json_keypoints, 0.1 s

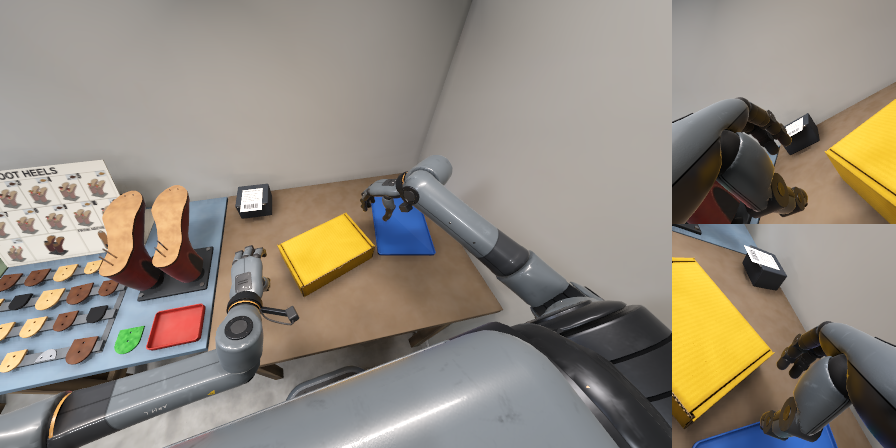R 527 -279 161, 2 0 -100, 85 53 2, 52, tips 17 13 124, 27 81 125, 6 82 125, -16 81 121. L 439 78 152, 53 -9 -84, -85 -4 -53, 52, tips 17 -12 124, 27 -81 125, 6 -81 125, -16 -82 121. Base. Head -17 52. Camera 123 -23 682, 59 -18 -78, -30 -95 0
{"right": {"points": [524.7, -279.8, 280.9, 496.4, -298.4, 160.3, 557.1, -260.2, 161.5], "thumb": [17.0, 13.0, 123.6], "index": [26.7, 80.9, 124.5], "middle": [5.6, 81.5, 124.6], "ring": [-15.6, 81.1, 121.4]}, "left": {"points": [375.6, 89.5, 253.2, 408.3, 76.8, 132.9, 469.5, 79.8, 170.9], "thumb": [16.7, -12.4, 123.7], "index": [26.6, -80.9, 124.9], "middle": [5.6, -81.1, 124.5], "ring": [-15.7, -81.6, 121.1]}, "base": [0.0, 0.0, 0.000], "head": [-0.301, 0.902]}

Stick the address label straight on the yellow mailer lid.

{"right": {"points": [532.4, -296.3, 283.3, 503.5, -318.7, 163.4, 560.1, -273.5, 163.2], "thumb": [17.1, 12.4, 123.6], "index": [26.6, 81.3, 124.5], "middle": [5.6, 81.8, 124.6], "ring": [-16.1, 80.8, 121.4]}, "left": {"points": [398.7, 95.3, 248.8, 438.5, 84.2, 130.5, 497.4, 84.9, 172.3], "thumb": [16.7, -12.1, 123.7], "index": [26.9, -80.8, 125.0], "middle": [5.6, -81.3, 124.5], "ring": [-16.1, -81.4, 121.1]}, "head": [-0.298, 0.900]}
